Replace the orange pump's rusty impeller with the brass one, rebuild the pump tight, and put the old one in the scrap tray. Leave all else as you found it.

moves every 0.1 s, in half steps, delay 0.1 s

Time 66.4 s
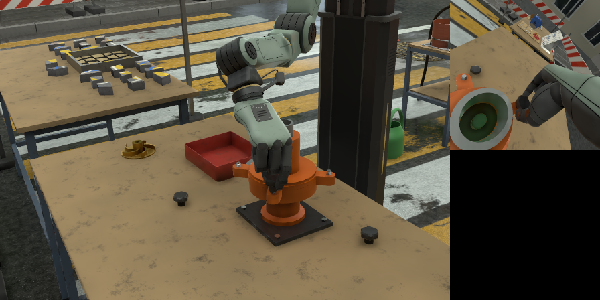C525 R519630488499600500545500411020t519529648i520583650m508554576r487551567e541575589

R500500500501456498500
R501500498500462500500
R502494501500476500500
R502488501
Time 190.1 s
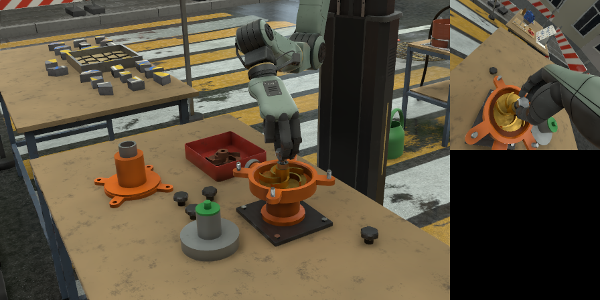C525 R527626514501600500513500401025t519533648i531577650m508578649r487551567e556597616

R500500500499570502500
R501500498500570500500
R501500498500570500500
R500500500502568501500t503519495i498491498r499501500
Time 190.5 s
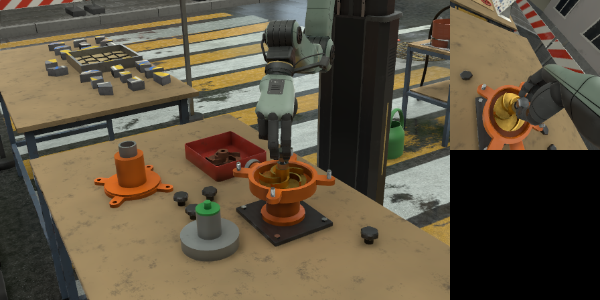C525 R527626514500600499467500406025t519533648i531577650m508578649r487551567e561599619

R500500500502568501500
R500500500502566501500
R500500500500558500500
R500496500500534500500
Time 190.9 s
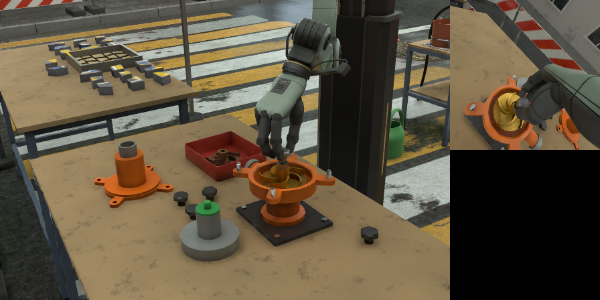C525 R527626514500600500421500439025t520533648i531577650m508578649r486552567e567597614

R500492500502512501500
R500488500
R499498502
hold
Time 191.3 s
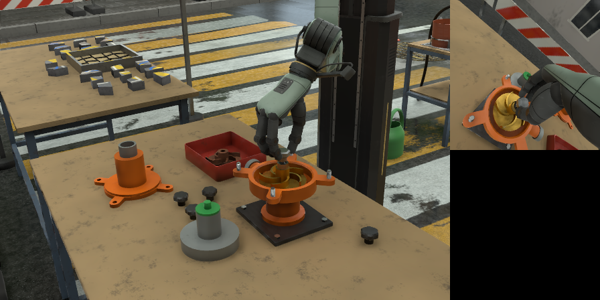C525 R527626514499600500415500447025t520533649i531577650m508578650r486552567e567597613

hold
R500498500
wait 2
Rt502518495
Rt501509498i499495499m500496499
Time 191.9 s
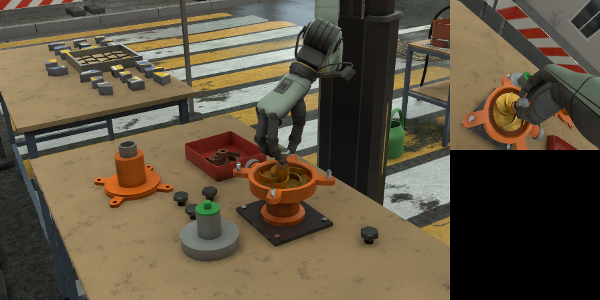C525 R527625514499600500415499447028t520531649i531578650m508579650r486552567e567597613

R500498500t500499500i500501500m500500501
Rm500501500
Ri500501500
Rt500500499i500501500m500501499
Rt500499500i500502500m500502500
Rt500495500i500506500m500506500r500499501
Rt500492500i500509500m500509500r500498506
Rt500491500i499509500m500509500r501497508
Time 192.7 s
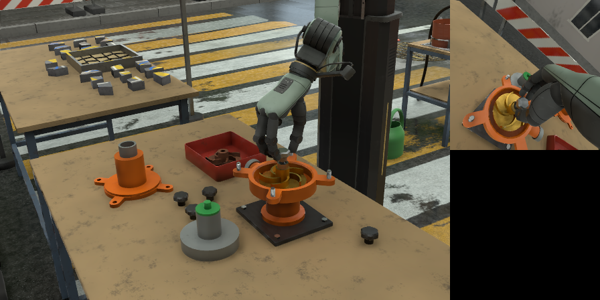C525 R527625514499600500415500447039t520527649i531585650m508585650r486551569e567597613

Rt500495500r501497508
Rr501499506
Rr500500504
Rr500501503
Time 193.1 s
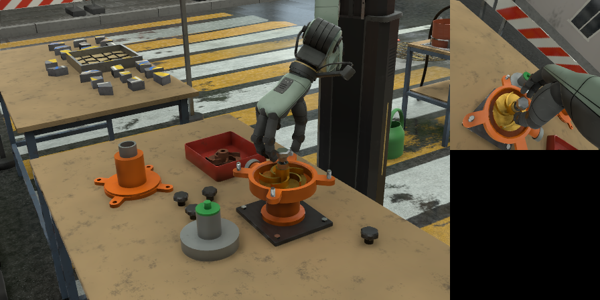C525 R527625514499600500415500447050t520522649i530590650m508591650r487548578e567597613

Rr500500502
R504500524
R509500558499500497500
R515500565
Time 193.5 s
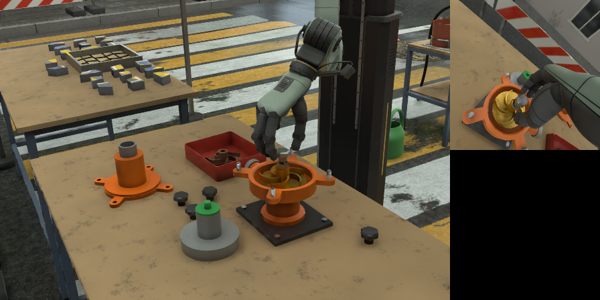C525 R528625519500600500415500447052t520522649i531595651m508591650r487548580e568599618

R520502550
R531502524i500491499
R539502502i500492499
R547502472i501494499
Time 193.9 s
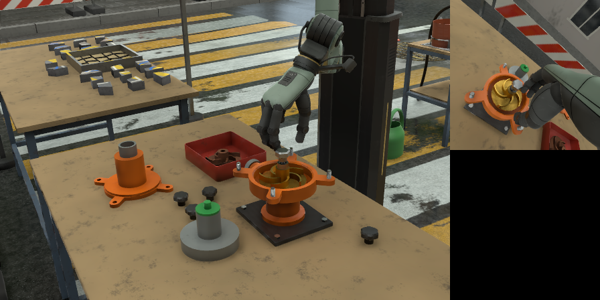C525 R533625526500600500415500448049t520522649i529590650m508591650r487548580e570601624

R551502441
R537502429i503503500
R516502436i501504500
R492508454501496498500i500503501m502510503
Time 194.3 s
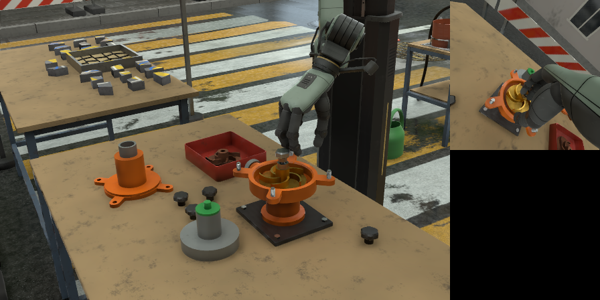C525 R541625515500600500415499448045t520522649i531588649m507584648r487548580e572598614

R472508471m502510503
R458504499m501510502
R452500525m500508501
R453502550
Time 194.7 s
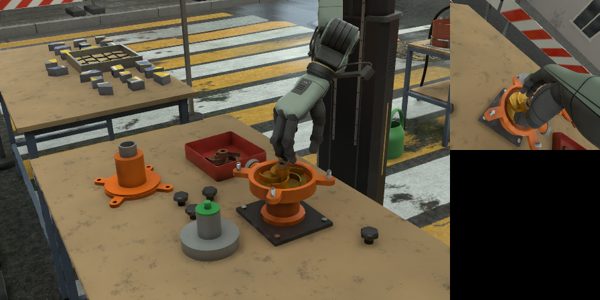C525 R534626512500600500416500446053t520522649i531590650m511599651r487548580e569597613

R460502567
R482502565m498493499
R506504552i497490499m499495499
R528502529i498488498m500495499
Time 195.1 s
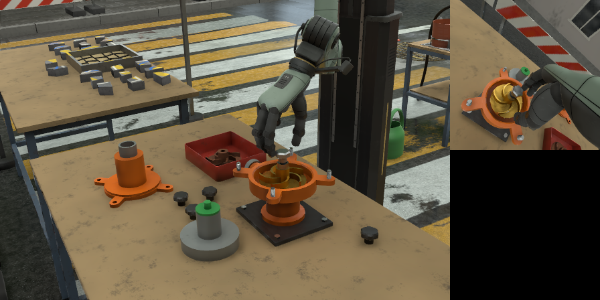C525 R529626525500600499415500447054t520522649i531597651m508594650r487548580e569601623

R539500506i499490499m500497500
R545502477i500494499
R548502448
R537502434i502502500
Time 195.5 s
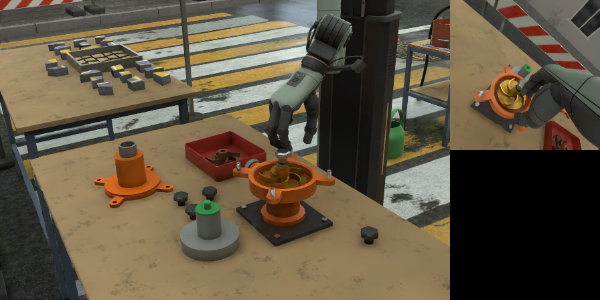C525 R538626522500600500415500447046t520522649i529585649m507589649r487548580e571600621

R519502438i501504501
R499506448i501504501m502510502
R477508466i500504501m502511502
R461506492m501509502
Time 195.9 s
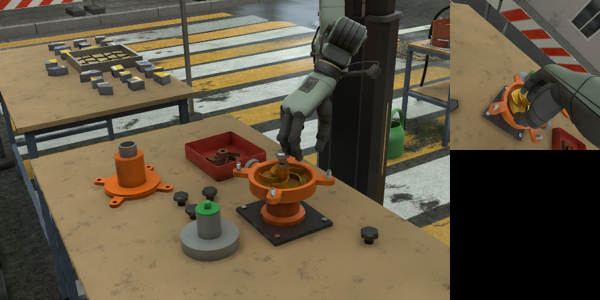C525 R539626511500600500415500447047t520522649i531590650m509587648r487548580e571597612

R454502517m500509502
R451502545
R455504569
R475502568m498494500
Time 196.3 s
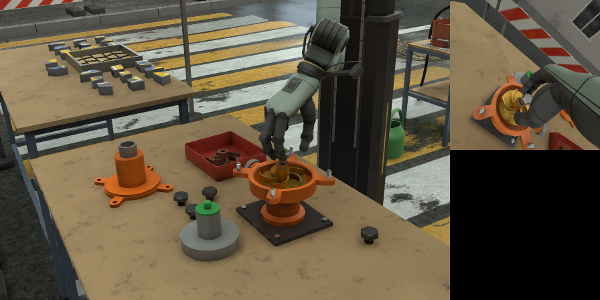C525 R530626518500600499416500446057t520522649i533598651m509597651r487548580e568599618

R500504554i498491499m499495499
R511504537i499489499m500495499
R502502528i499489499
R494502517i500497500
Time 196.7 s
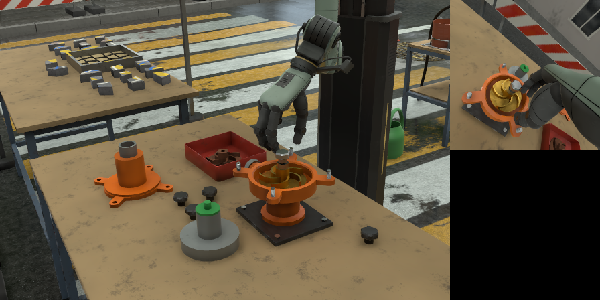C525 R529626527500600499415500447049t520522649i530589650m508591650r487548580e569602625

Ri500501500
R496500503i501503500
hold
hold
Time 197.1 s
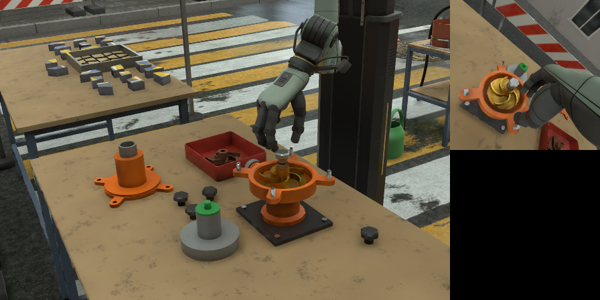C525 R529626528501600500415500447049t520522649i531590650m509591650r487548580e569602626

R504500493
R511500483
R519502485
R528502494
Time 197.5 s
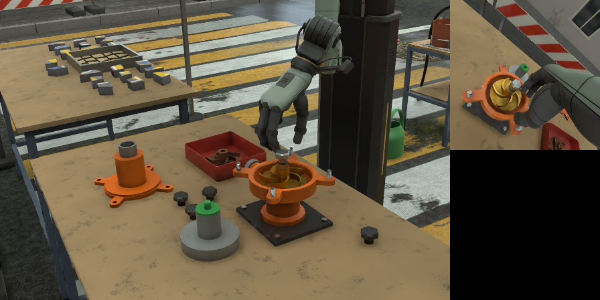C525 R531626526500600500415500447050t520522649i530591650m509591650r487548580e569601624

R538500485
R544500464
R543500445i502503501
R531504437i502506501
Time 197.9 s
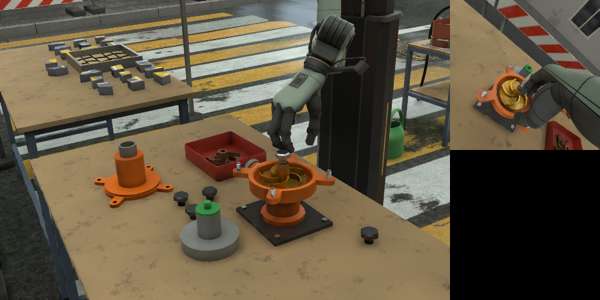C525 R539626521500600500415500448046t520522649i530588649m507587649r487548580e571600620

R513504442500498500500i501504501
R493508454i500501500m501510503
R477506466m501509503
R463502471i499499500m500509502
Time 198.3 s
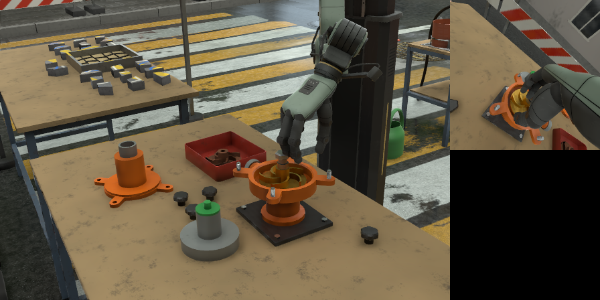C525 R539627510499600501415500447050t520522649i531591650m508590650r487548580e571597611

R455498491
R450500524m500499500
R463500549m500497499
R488500561
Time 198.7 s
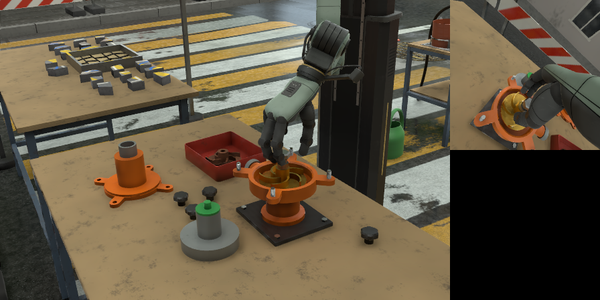C525 R530627512500600500415500447051t520522649i530591650m509594651r487548580e568596611

R504500560
R507502555m500499500
R519502547i499487499
R535502542i499485499
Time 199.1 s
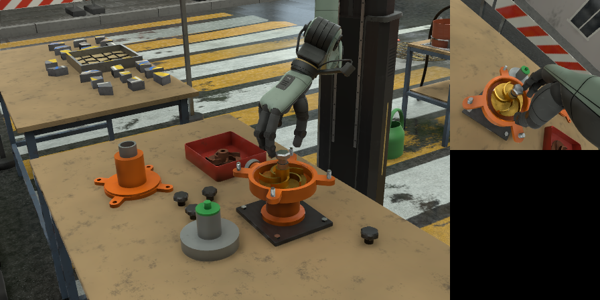C525 R529627524500600499415500447055t520522649i530600651m508591650r487548580e569601622

R548502515i500487498
R554502477i500496499
R539500448i501502500
R511500436i501504501
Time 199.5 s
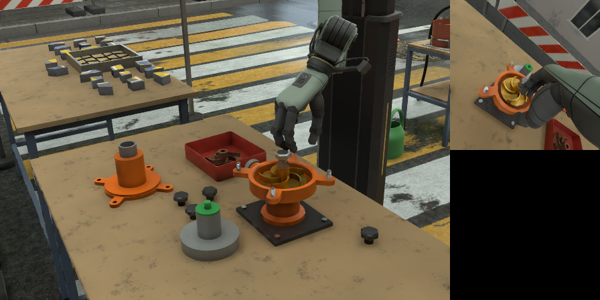C525 R540627523499600500415499447048t520522649i530587649m508590650r487548580e572601622

R496500440i500504501
R495506446m501507502
R482508451m501512503
R467508459m501513503
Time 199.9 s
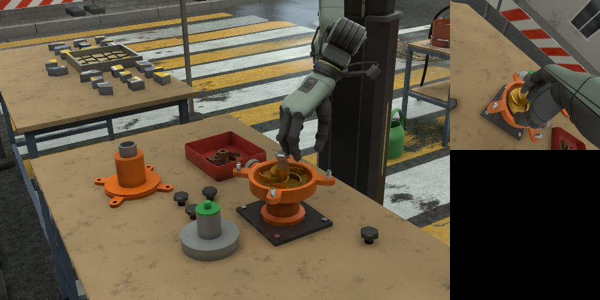C525 R539626511499600500415499447047t520522649i530591650m508585648r487548580e571597612

R453504488m501511503
R448500524m500502501
R462498550m499497499
R487500563m499496499
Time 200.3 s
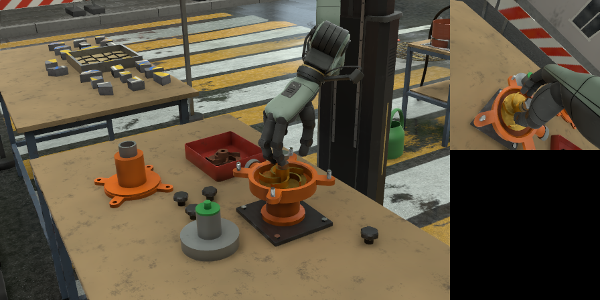C525 R529627514500600500415500447051t520522649i530591650m508594651r487548580e568597614

R502500559m500497499
R508502553
R519502547i499487499
R535502542i499484499
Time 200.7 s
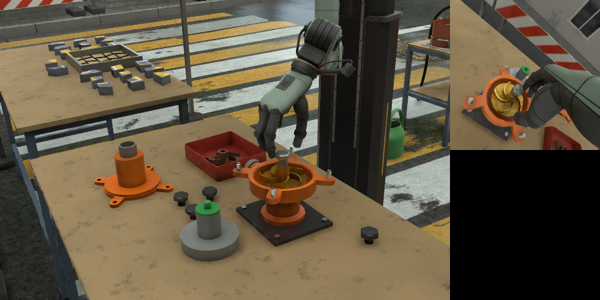C525 R530627525500600499415500447054t520522649i530599650m508591650r487548580e569601624

R550500516i500485499
R553500479i500496500
R536502449i500503500
R512502435
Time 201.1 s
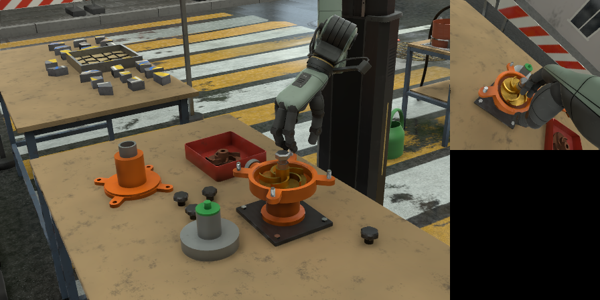C525 R540627523499600500415499447048t520522649i530587650m508591650r487548580e572601622

R499500439i500504500
R496506445m502507502
R482508451m502511503
R460508458m501512504
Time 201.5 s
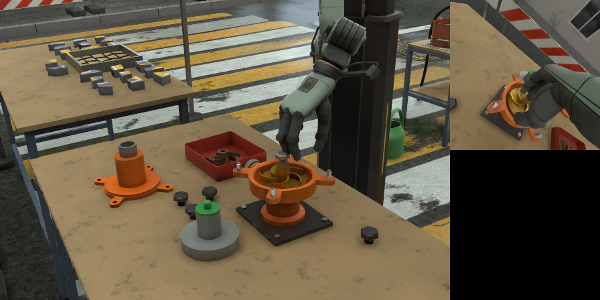C525 R540626513499600500415499447046t520522649i530590650m508584648r487548580e572598614

R442504487m500512503
R438500527m500503500
R455496538498484499500m499498499
R481498520500462500500m499496499
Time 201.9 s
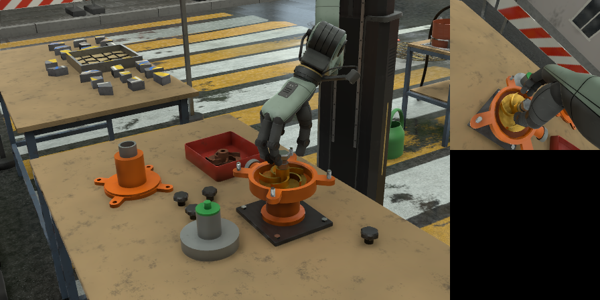C525 R527627513500600500418500443051t520522649i530590650m509594650r487548580e567597614

R496500503499462502500
Rm500498500
R498502499500496500500
R500500500
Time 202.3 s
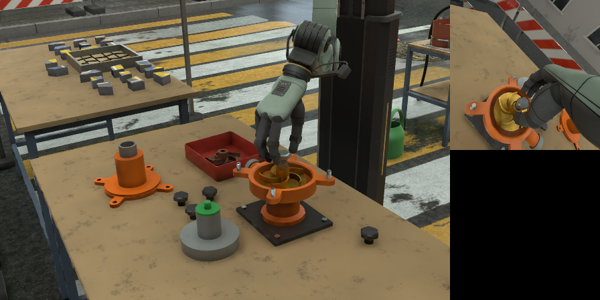C525 R527627513500600500429500430050t520522649i530590650m508591650r487548580e566598617

hold
R500498500500482500500
R500500500500454500500
R500500500500438500500
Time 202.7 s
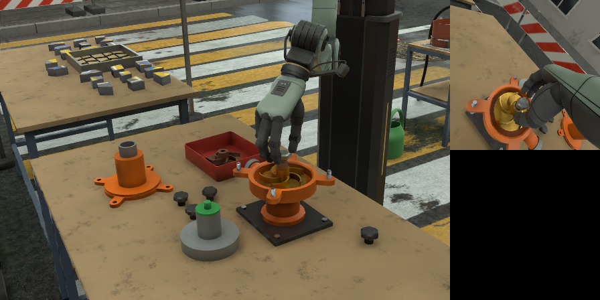C525 R527627513499600500442500419050t520522649i530590650m508591650r487548580e564599618

R499500502500434500500
R499500502500432500500
R500500500499432497500
R498502499499430497500
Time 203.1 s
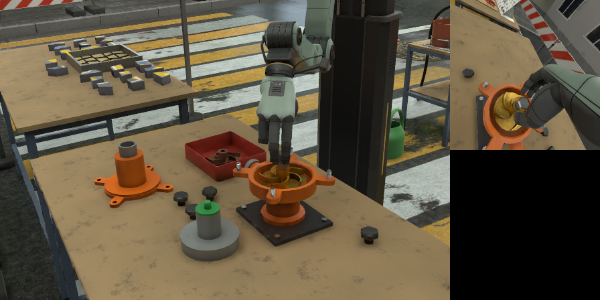C525 R527627514499600500483500402050t520522649i530590650m508591650r487548580e561599619

R498500499500430500500
R500500500501428498500
R500500500501424498500
R498500499501422498500
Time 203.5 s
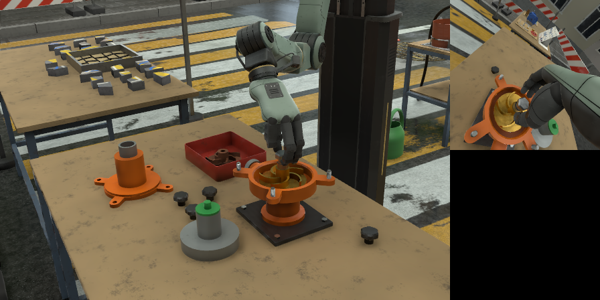C525 R527627513499600500544500410050t520522649i530590650m508591650r487548580e550593611

R500500500501420498500
R499500502500418500500
R500500500502418501500
R500498500503424499500
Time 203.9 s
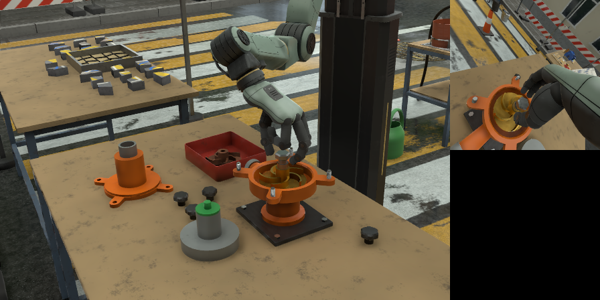C525 R527627513499600499588500452050t520522649i530590650m508591650r487548580e541582597

R500498500503432499500
R500498500500448500500
R500498500500474500500
hold
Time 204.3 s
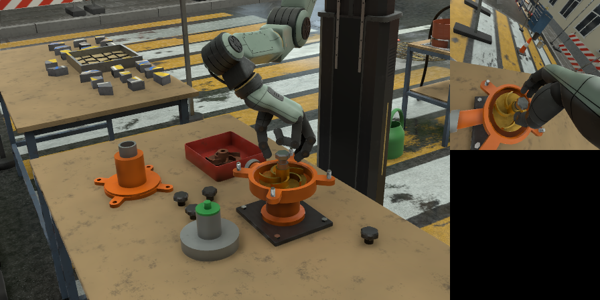C525 R527627513500600499599500488050t520522649i530590650m508591650r487548580e538571587

hold
hold
Rt499502500i500498500m500497500
Rt499506500i500495500m500494500
Rt500509500i500492500m500491500
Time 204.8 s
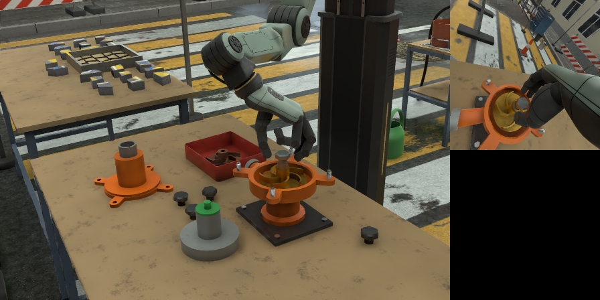C525 R527627513500600500599500488047t520523649i530589650m508589650r487548580e538571587

Rt500511500i500490500m500489500
Rt500511500i500489500m500489500
Rt500503500i500490500m500495500
Rt500497499i500499500m500500499
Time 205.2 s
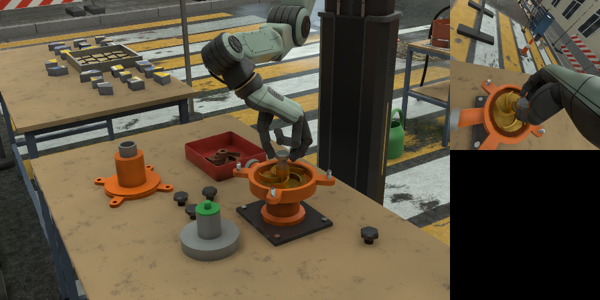C525 R527627513500600500599500488028t519531649i530579650m508578650r487548580e538571587

Rt501513496i499497498m500494497r500500499
Rt503528492i498491497m499488495r500500496
Rt503530491i499489496m499487495
R502498501500504500500i499489497r500500496
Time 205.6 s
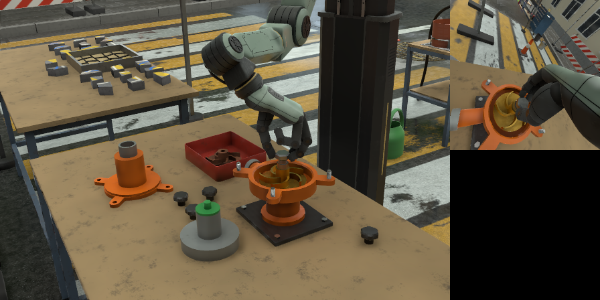C525 R527627513500600500599500488025t520533648i530578649m508577649r487548577e538571587

R503500499500516500500t503529490i498487496m500486494r500500497
R503500499500530500500t503531489i498487496m500485494r500500497
R502498501500540500500t504535487i498485495m500483493r500500497
R502500501500546500500t504538485i498483494m499482492r500501497
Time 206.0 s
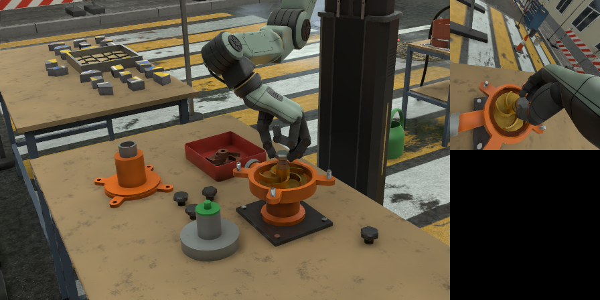C525 R527627513500600500596500473025t519533648i531577649m508577649r487548573e539577592

R502500501500548500500r500501497
R502498501500548500500r500501497
R503500499498548499500r500501497
R503500499498550499500
